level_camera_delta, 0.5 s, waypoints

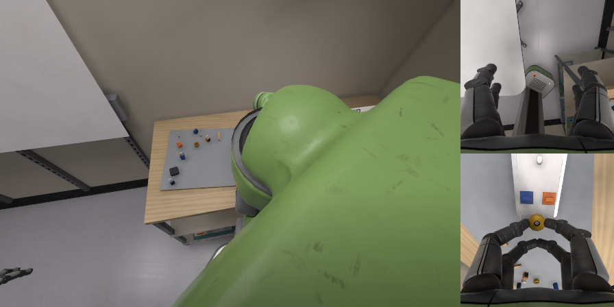R 130 657 503, 0 100 0, -21 0 -98, 20, tips 18 -18 145, 18 18 145, -18 4 141, -18 -5 141. L -580 572 -71, 0 100 0, 5 0 100, 126, tips 18 74 147, 18 -74 147, -18 -74 147, -18 74 147. Base. Head -56 55. Camera 774, 0 82 57, 100 0 0

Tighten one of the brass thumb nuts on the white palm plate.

R502501504500533500485t500532483i500457474m500472481r500528482 L500500500 B500500500
